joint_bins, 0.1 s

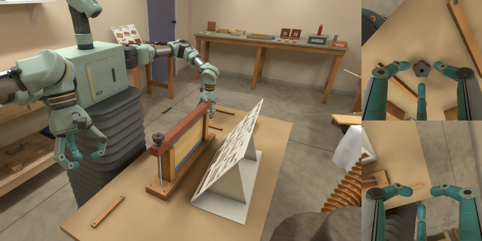R joints 127 72 -105 131 -125 115 -26, 394 -359 268, 29 -11 -95, -69 -72 -12, 40, tips 0 -28 132, 24 13 133, -24 14 133. L joints 86 78 -104 108 -122 87 89, 392 457 34, 0 0 -100, 12 99 0, 59, tips 0 37 147, 32 -19 147, -32 -19 147. Torso joints 384. Base. Camera 837 -619 651, -44 75 -50, 86 50 0

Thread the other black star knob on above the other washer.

128 128 128 128 128 128 128 72 128 128 128 128 128 128 128 128 128 127 128 128 128 128 128 128 105 128 128 128 128 128 128 128 128 128 128 128 128 128
